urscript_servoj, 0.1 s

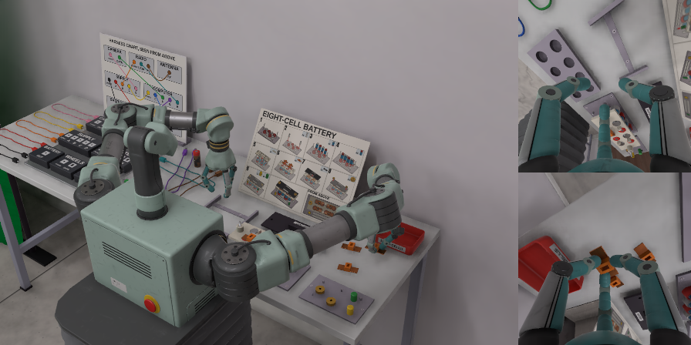R joints 96 29 -118 62 -96 83 61, 623 -268 64, 0 1 -100, -55 83 0, 19, tips 0 -15 146, 15 9 146, -17 10 146. L joints 97 41 -98 98 -118 103 24, 516 222 140, 0 0 -100, 100 0 0, 49, tips 0 32 147, 28 -16 146, -28 -16 146. Torso joints 342. Base. Camera -717 -860 1263, 67 51 -55, 59 -81 -3
servoj([1.6791, 0.5102, -2.0642, 1.0888, -1.6835, 1.4498, 1.0676]) # right
rq_move(221) # right
set_thumb([0.000, -0.015, 0.146]) # right
set_index([0.015, 0.009, 0.146]) # right
set_middle([-0.017, 0.010, 0.146]) # right
servoj([1.6911, 0.7238, -1.7123, 1.7141, -2.0565, 1.8061, 0.4112]) # left
rq_move(168) # left
set_thumb([0.000, 0.032, 0.147]) # left
set_index([0.028, -0.016, 0.146]) # left
set_middle([-0.028, -0.016, 0.146]) # left
set_torso([0.342])
set_base([0.000, 0.000, 0.0000])

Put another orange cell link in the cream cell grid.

servoj([1.7799, 0.5287, -2.0847, 1.3567, -1.7025, 1.4438, 1.3070]) # right
rq_move(248) # right
set_thumb([0.000, -0.011, 0.144]) # right
set_index([0.013, 0.007, 0.144]) # right
set_middle([-0.013, 0.006, 0.144]) # right
servoj([1.6871, 0.7230, -1.7128, 1.7123, -2.0582, 1.8026, 0.4121]) # left
rq_move(167) # left
set_index([0.028, -0.016, 0.147]) # left
set_middle([-0.028, -0.017, 0.147]) # left
set_torso([0.344])
set_base([0.000, 0.000, -0.0002])
